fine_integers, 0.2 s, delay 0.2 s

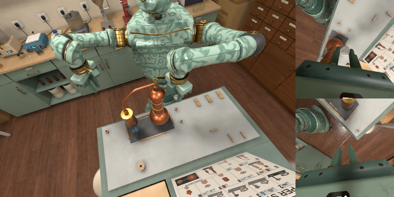R 458 -286 345, -1 -1 -100, 98 -21 0, 22. L 469 93 290, 1 0 -100, 80 61 0, 28. Base. Camera 817 58 804, -54 -16 -83, -9 99 -13
45796,-28605,34488,24373,19784,-141,2151,46920,9276,28999,13913,28091,-1,2822,0,0,0

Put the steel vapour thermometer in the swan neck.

45782,-28592,34504,24374,19786,-131,2151,46692,6428,38154,13899,28070,-29,1791,-1,10,0
